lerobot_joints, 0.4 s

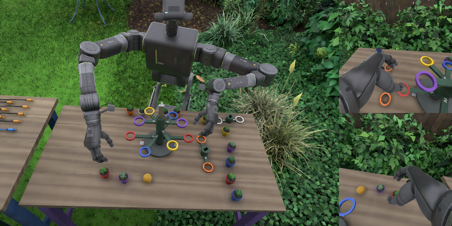R joints 113 23 -111 57 -72 40 -141, 735 -101 194, -1 42 -91, 100 1 0, 58, tips 15 10 124, 24 83 125, 6 84 125, -10 40 66, -21 39 59. L joints 100 78 -89 137 46 -67 117, 480 258 180, 35 -46 -82, -80 -60 -1, 58, tips 15 -11 124, 24 -83 126, 6 -83 126, -10 -40 66, -21 -39 60. Torso joints 178. Base. Camera 1155 214 998, -66 -11 -74, -24 97 7
{"right_j1.pos": 113.1, "right_j2.pos": 23.4, "right_j3.pos": -111.2, "right_j4.pos": 57.3, "right_j5.pos": -72.1, "right_j6.pos": 40.2, "right_j7.pos": -140.8, "right_grip.pos": 60, "right_thumb_x.pos": 14.9, "right_thumb_y.pos": 10.2, "right_thumb_z.pos": 124.3, "right_index_x.pos": 24.1, "right_index_y.pos": 82.9, "right_index_z.pos": 125.2, "right_middle_x.pos": 6.2, "right_middle_y.pos": 83.7, "right_middle_z.pos": 125.2, "right_ring_x.pos": -9.9, "right_ring_y.pos": 40.0, "right_ring_z.pos": 65.8, "right_little_x.pos": -21.2, "right_little_y.pos": 38.6, "right_little_z.pos": 59.1, "left_j1.pos": 99.7, "left_j2.pos": 78.4, "left_j3.pos": -89.2, "left_j4.pos": 136.8, "left_j5.pos": 45.9, "left_j6.pos": -66.8, "left_j7.pos": 116.6, "left_grip.pos": 60, "left_thumb_x.pos": 15.4, "left_thumb_y.pos": -10.5, "left_thumb_z.pos": 124.2, "left_index_x.pos": 24.0, "left_index_y.pos": -83.3, "left_index_z.pos": 125.6, "left_middle_x.pos": 5.9, "left_middle_y.pos": -83.4, "left_middle_z.pos": 125.6, "left_ring_x.pos": -9.8, "left_ring_y.pos": -40.4, "left_ring_z.pos": 66.3, "left_little_x.pos": -21.4, "left_little_y.pos": -38.7, "left_little_z.pos": 59.9, "t1.pos": 178.1, "forward.pos": 0.0, "left.pos": 0.0, "turn_left.pos": 0.0}

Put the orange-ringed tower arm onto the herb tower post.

{"right_j1.pos": 113.1, "right_j2.pos": 23.3, "right_j3.pos": -111.2, "right_j4.pos": 57.2, "right_j5.pos": -72.1, "right_j6.pos": 40.2, "right_j7.pos": -140.9, "right_grip.pos": 61, "right_thumb_x.pos": 15.0, "right_thumb_y.pos": 10.2, "right_thumb_z.pos": 124.3, "right_index_x.pos": 24.0, "right_index_y.pos": 82.7, "right_index_z.pos": 125.2, "right_middle_x.pos": 6.6, "right_middle_y.pos": 84.4, "right_middle_z.pos": 125.2, "right_ring_x.pos": -10.0, "right_ring_y.pos": 40.8, "right_ring_z.pos": 65.2, "right_little_x.pos": -21.3, "right_little_y.pos": 38.9, "right_little_z.pos": 58.6, "left_j1.pos": 85.9, "left_j2.pos": 84.0, "left_j3.pos": -95.0, "left_j4.pos": 129.9, "left_j5.pos": 24.8, "left_j6.pos": -51.0, "left_j7.pos": 129.6, "left_grip.pos": 61, "left_thumb_x.pos": 15.4, "left_thumb_y.pos": -11.2, "left_thumb_z.pos": 124.3, "left_index_x.pos": 24.0, "left_index_y.pos": -83.8, "left_index_z.pos": 125.6, "left_middle_x.pos": 5.9, "left_middle_y.pos": -83.0, "left_middle_z.pos": 125.6, "left_ring_x.pos": -9.9, "left_ring_y.pos": -39.7, "left_ring_z.pos": 65.6, "left_little_x.pos": -21.2, "left_little_y.pos": -38.6, "left_little_z.pos": 59.9, "t1.pos": 178.1, "forward.pos": 0.0, "left.pos": 0.0, "turn_left.pos": 0.0}
